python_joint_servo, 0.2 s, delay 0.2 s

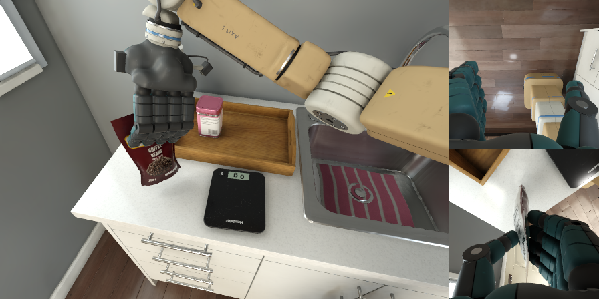R joints 40 57 67 -111 104 42, 595 -505 198, 20 29 -94, -73 68 5, 13, tips 0 -22 178, 43 17 183, 14 17 183, -14 17 183, -43 17 183. L joints 54 16 64 18 -116 100, 654 241 119, 0 0 -100, 0 -100 0, 156, tips 0 97 180, 43 -93 183, 14 -93 183, -14 -93 183, -43 -93 183. Torso joints 609. Camera 382 -181 510, 11 -69 -71, -98 -18 3
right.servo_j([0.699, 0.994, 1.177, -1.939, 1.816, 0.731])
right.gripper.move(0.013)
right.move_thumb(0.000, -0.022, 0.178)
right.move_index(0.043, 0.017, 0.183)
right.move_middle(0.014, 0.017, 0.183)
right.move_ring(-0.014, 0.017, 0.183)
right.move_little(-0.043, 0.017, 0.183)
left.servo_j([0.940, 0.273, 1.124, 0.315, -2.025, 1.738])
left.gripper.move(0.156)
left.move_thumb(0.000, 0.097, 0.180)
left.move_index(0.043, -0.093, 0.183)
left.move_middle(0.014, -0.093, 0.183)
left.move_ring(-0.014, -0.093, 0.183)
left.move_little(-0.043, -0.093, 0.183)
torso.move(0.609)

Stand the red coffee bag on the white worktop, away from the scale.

right.servo_j([0.817, 0.899, 0.975, -2.111, 1.752, 0.718])
right.gripper.move(0.000)
right.move_thumb(0.000, -0.007, 0.173)
right.move_index(0.043, 0.010, 0.180)
right.move_middle(0.014, 0.010, 0.180)
right.move_ring(-0.014, 0.010, 0.180)
right.move_little(-0.043, 0.010, 0.180)
left.servo_j([0.938, 0.273, 1.130, 0.317, -2.030, 1.740])
